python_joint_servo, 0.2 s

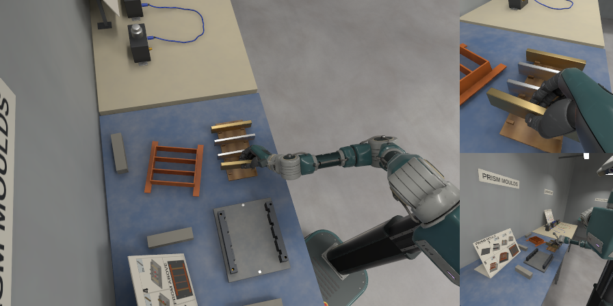R joints -40 17 38 110 -9 -57 114, 205 -581 75, 51 -23 -83, -42 -91 0, 8, tips 16 35 124, 21 59 125, 4 58 125, -12 56 122, -27 63 109. Torso joints 886. Base. Camera 645 -264 1294, -32 -28 -91, -78 61 8
arm.servo_j([-0.698, 0.289, 0.669, 1.915, -0.151, -1.003, 1.994])
arm.gripper.move(0.008)
arm.move_thumb(0.016, 0.035, 0.124)
arm.move_index(0.021, 0.059, 0.125)
arm.move_middle(0.004, 0.058, 0.125)
arm.move_ring(-0.012, 0.056, 0.122)
arm.move_little(-0.027, 0.063, 0.109)
torso.move(0.886)
base.move(0.000, 0.000, 0.000)

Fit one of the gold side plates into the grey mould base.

arm.servo_j([-0.716, 0.297, 0.693, 1.967, -0.118, -1.045, 1.976])
arm.gripper.move(0.000)
arm.move_thumb(0.017, 0.060, 0.114)
arm.move_index(0.020, 0.046, 0.120)
arm.move_middle(0.004, 0.051, 0.122)
arm.move_ring(-0.012, 0.053, 0.120)
arm.move_little(-0.027, 0.064, 0.109)
